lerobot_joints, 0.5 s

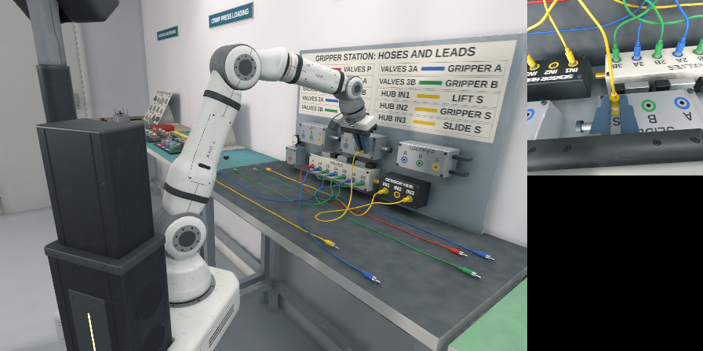R joints 38 17 86 2 48 -3, 561 -382 185, 39 -28 -88, 58 81 0, 11. Torso joints 345. Base. Camera -528 -422 408, 90 32 -30, 34 -94 2
{"j1.pos": 37.7, "j2.pos": 17.4, "j3.pos": 85.5, "j4.pos": 1.6, "j5.pos": 48.3, "j6.pos": -3.0, "grip.pos": 10, "t1.pos": 344.7, "forward.pos": 0.0, "left.pos": 0.0, "turn_left.pos": 0.0}

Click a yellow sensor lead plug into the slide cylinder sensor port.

{"j1.pos": 37.7, "j2.pos": 16.9, "j3.pos": 86.4, "j4.pos": 1.5, "j5.pos": 47.1, "j6.pos": -3.1, "grip.pos": 0, "t1.pos": 344.8, "forward.pos": 0.1, "left.pos": 0.0, "turn_left.pos": 0.0}
